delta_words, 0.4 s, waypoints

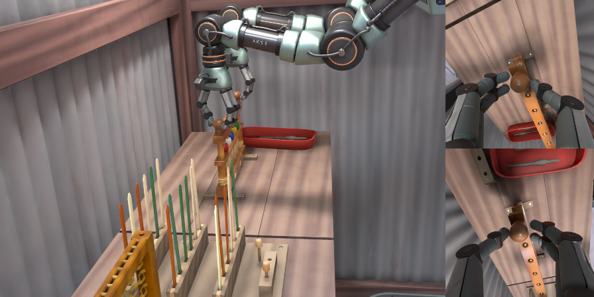R 15 396 1538, 0 100 0, 91 -1 -41, 32, tips 0 -25 146, 12 24 147, -12 24 147. L -38 395 1262, 0 100 0, -82 0 58, 32, tips 0 25 145, 12 -24 146, -12 -24 147. Base. Camera 613, -2 35 94, 100 7 0

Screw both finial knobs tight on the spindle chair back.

R away 1 ccw 10 open 1t500500500i500500500m500500500 L left 1 near 1 ccw 10t500500500i500499501m500500500 B500500500
